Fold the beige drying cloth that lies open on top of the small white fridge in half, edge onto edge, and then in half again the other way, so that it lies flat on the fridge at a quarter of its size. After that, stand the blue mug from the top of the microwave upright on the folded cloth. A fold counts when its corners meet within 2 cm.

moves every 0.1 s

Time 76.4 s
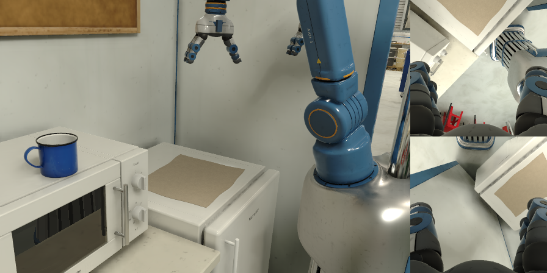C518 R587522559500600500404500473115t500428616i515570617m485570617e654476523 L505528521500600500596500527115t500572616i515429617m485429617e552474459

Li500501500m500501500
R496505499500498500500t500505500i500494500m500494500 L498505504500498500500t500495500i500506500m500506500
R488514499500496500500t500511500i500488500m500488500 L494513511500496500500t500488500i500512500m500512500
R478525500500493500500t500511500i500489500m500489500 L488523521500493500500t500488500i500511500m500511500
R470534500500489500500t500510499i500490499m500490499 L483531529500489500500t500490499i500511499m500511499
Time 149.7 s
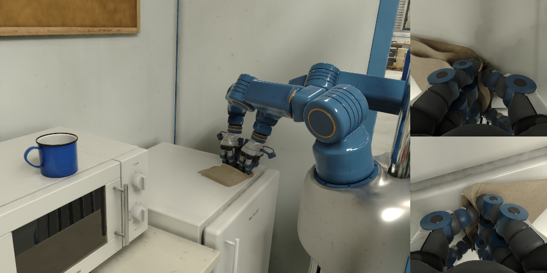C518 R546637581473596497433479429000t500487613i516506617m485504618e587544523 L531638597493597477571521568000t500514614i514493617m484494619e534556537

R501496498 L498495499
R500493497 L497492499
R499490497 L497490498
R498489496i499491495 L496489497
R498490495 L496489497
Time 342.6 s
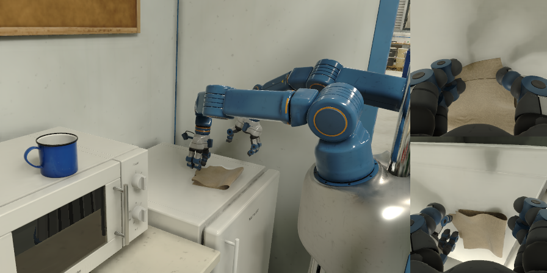C518 R541621602471595507582529451084t500446616i516553617m485552618e593542535 L499636585494600492549510587040t500533616i516470617m485471617e512560517

L498498495508500502500
L498498495508500502500t500499500
L499499497505500501500
hold
hold
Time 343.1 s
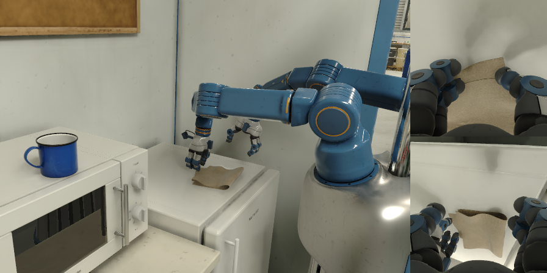C518 R541621602471595507582529451084t500446616i516553617m485552618e593542535 L499635583492600501549503587040t500532616i516470617m485470617e507558509

L499505501499500500500
L498509501499500501500
L498510501499500501500
L499509501
L501506500
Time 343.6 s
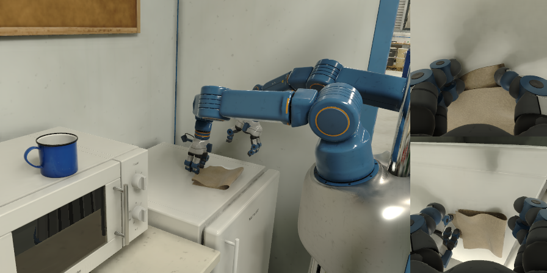C518 R541621602470595507582529451084t500446616i516553617m485552618e593542535 L498639584491600500549505587039t500531615i516469617m485470617e509560511

hold
Lt500501501
hold
Lt500499501i500503500m500503500
Lt500496501i500505500m500505500
L500505498500500500500
Lt500496500i500505500m500505500
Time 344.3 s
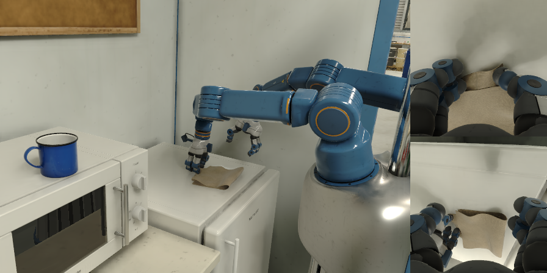C518 R541621602470595507582529451084t500446616i516553617m485552618e593542535 L498639585491600501549503587034t500529616i516473617m485473617e508560511

Lt500495500i500505500m500505500
Lt500495500i500505500m500505500
L499505498498500501500t500495500i500505500m500505500
Lt500495500i500505500m500505500
L500505498497500501500t500495500i500505500m500505500
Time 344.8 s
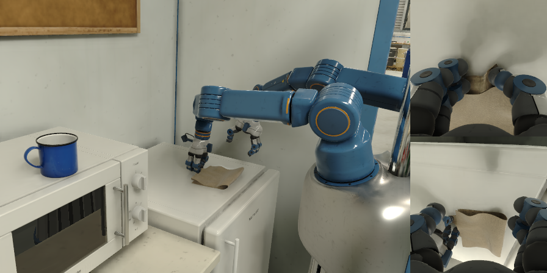C518 R541621602470595507582529451084t500446616i516553617m485552618e593542535 L498639585491600500549504587022t500523616i516479618m485478617e509560511

L499505498496500502500t500495500i500506500m500505500
L499504498496500503500t500496500i500506500m500505500
L499504498495499503500t500496501i500506500m500505500
L500504498494499503500t500496501i500507503m500505500
L500504498492500504500t500496501i500507502m500507503
